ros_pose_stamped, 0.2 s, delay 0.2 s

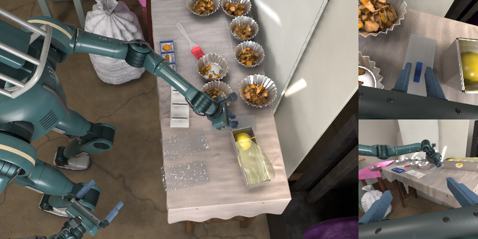R 340 -237 150, 46 89 -7, 89 -46 7, 110. L 721 154 29, 59 14 -79, 24 -97 0, 28. Base. Camera 620 -572 1471, -6 43 -90, 99 17 1
right_pose: {position: {x: 0.3401, y: -0.2370, z: 0.1500}, orientation: {x: -0.612, y: -0.401, z: -0.594, w: 0.334}}
right_gripper: {position: 0.1100}
left_pose: {position: {x: 0.7207, y: 0.1536, z: 0.0287}, orientation: {x: -0.940, y: -0.113, z: -0.320, w: 0.037}}
left_gripper: {position: 0.0278}
base: {forward: 0.0000, left: 0.0000, turn_left: 0.000}

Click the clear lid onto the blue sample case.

left_pose: {position: {x: 0.7205, y: 0.1536, z: 0.0179}, orientation: {x: -0.940, y: -0.115, z: -0.320, w: 0.037}}
left_gripper: {position: 0.0239}
base: {forward: -0.0001, left: 0.0002, turn_left: 0.000}
